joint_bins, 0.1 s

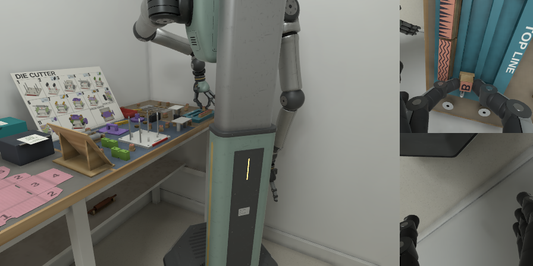R joints -17 10 -2 46 -6 -28 2, 151 -334 433, 1 -5 -100, 99 11 0, 126, tips 0 -75 145, 23 74 147, 0 74 147, -23 74 147. L joints 80 10 -105 94 -64 -10 40, 442 -52 872, -1 -17 -99, 66 74 -13, 13, tips 0 16 145, 23 -87 141, 0 -15 146, -23 -86 140. Torso joints 816. Base. Camera -863 419 1207, 89 -31 -34, -32 -95 2

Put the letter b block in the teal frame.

128 128 128 128 128 128 128 255 128 128 128 128 128 128 128 128 128 128 128 128 128 129 128 128 130 128 123 0 128 128 128 128 128 128 128 128 128 128 128 128 128 128 128 128
